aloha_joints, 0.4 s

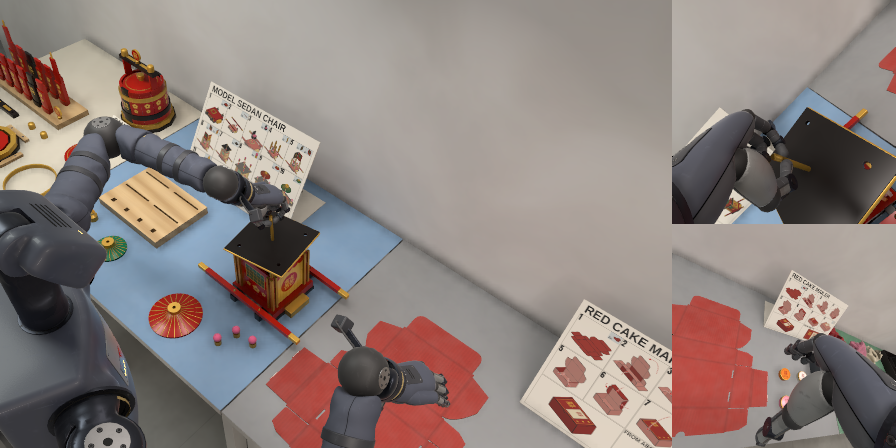R joints 74 59 -45 111 66 -95 40, 541 -300 371, 0 0 -100, 100 0 0, 96, tips 15 -12 123, 21 106 124, 4 106 125, -13 107 122, -28 104 102. L joints 87 63 -86 121 50 -79 72, 536 273 257, 6 4 -100, -98 -20 -7, 0, tips 19 -35 107, 20 -53 109, 7 -45 63, -11 -43 56, -22 -42 51. Torso joints 741. Camera 160 -680 1353, 34 59 -73, 89 -45 6
[1.516, 1.104, -1.494, 2.116, 0.879, -1.386, 1.260, 0.00, 0.019, -0.035, 0.107, 0.020, -0.053, 0.109, 0.007, -0.045, 0.063, -0.011, -0.043, 0.056, -0.022, -0.042, 0.051, 1.285, 1.032, -0.788, 1.932, 1.148, -1.655, 0.702, 1.00, 0.015, -0.012, 0.123, 0.021, 0.106, 0.124, 0.004, 0.106, 0.125, -0.013, 0.107, 0.122, -0.028, 0.104, 0.102, 0.741]

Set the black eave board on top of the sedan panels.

[1.530, 1.135, -1.532, 2.104, 0.921, -1.266, 1.101, 0.00, 0.019, -0.046, 0.102, 0.021, -0.042, 0.100, 0.007, -0.045, 0.063, -0.011, -0.043, 0.056, -0.022, -0.042, 0.051, 1.283, 1.033, -0.788, 1.933, 1.148, -1.653, 0.702, 1.00, 0.015, -0.012, 0.123, 0.021, 0.106, 0.124, 0.004, 0.106, 0.125, -0.013, 0.107, 0.122, -0.028, 0.104, 0.102, 0.741]
